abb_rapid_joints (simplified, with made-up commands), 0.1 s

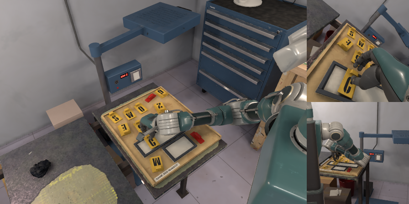R joints 24 36 -44 118 0 -96 72, 508 -158 59, 10 -6 -99, 88 -46 12, 21, tips 15 30 125, 24 66 126, 6 65 126, -10 40 66, -21 39 60. Torso joints 718. Camera 172 328 808, 38 -62 -69, -87 -50 -4
MoveAbsJ [24.5,35.6,-44.3,117.6,0.3,-95.8,72.4], v10, fine, tool0;
g_MoveTo 20.8;
Set_thumb [15.2,29.8,124.6];
Set_index [23.7,66.4,125.9];
Set_middle [6.2,64.9,125.5];
Set_ring [-10.1,40.2,66.1];
Set_little [-21.3,38.8,59.7];
Set_torso [718.3];

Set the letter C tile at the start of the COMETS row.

MoveAbsJ [24.0,35.4,-44.5,116.7,-0.2,-94.8,72.6], v60, fine, tool0;
g_MoveTo 11.3;
Set_thumb [15.2,34.8,124.6];
Set_index [23.7,59.3,125.9];
Set_middle [6.2,58.9,125.5];
Set_ring [-10.2,40.2,65.6];
Set_little [-20.8,38.9,59.2];
